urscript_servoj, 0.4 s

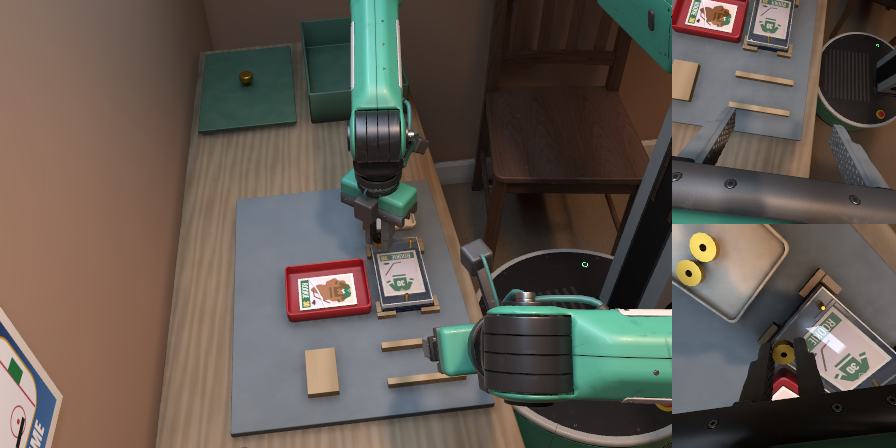R joints 76 -2 -106 74 -100 71 -146, 544 124 851, 0 0 -100, -72 70 0, 19. L joints 23 72 -30 97 -70 80 -83, 494 425 976, -3 -61 -79, -100 6 -1, 90. Torso joints 727. Camera 680 830 1603, -7 -71 -70, -99 15 -6
servoj([1.3233, -0.0336, -1.8540, 1.2875, -1.7488, 1.2426, -2.5561]) # right
rq_move(210) # right
servoj([0.3982, 1.2642, -0.5181, 1.6932, -1.2166, 1.3885, -1.4505]) # left
rq_move(47) # left
set_torso([0.727])

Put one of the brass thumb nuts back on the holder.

servoj([1.2934, -0.0285, -1.8118, 1.2855, -1.7895, 1.2787, -1.7136]) # right
rq_move(255) # right
